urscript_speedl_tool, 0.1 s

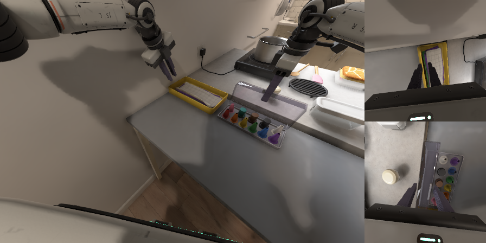R 359 301 425, 6 100 7, -65 9 -75, 57. L -50 284 548, 26 90 35, 59 -43 68, 20. Base. Head 10 48. Camera 425, 0 74 67, 100 0 0

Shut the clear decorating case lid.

speedl(in_tool([-0.005, 0.027, 0.000, 0.00, 0.00, 0.00]), a=5) # right
rq_move(142) # right
speedl(in_tool([0.000, 0.000, 0.000, 0.00, 0.00, 0.00]), a=5) # left
rq_move(215) # left
set_base([0.000, 0.000, 0.00])
set_head([0.00, 0.00])
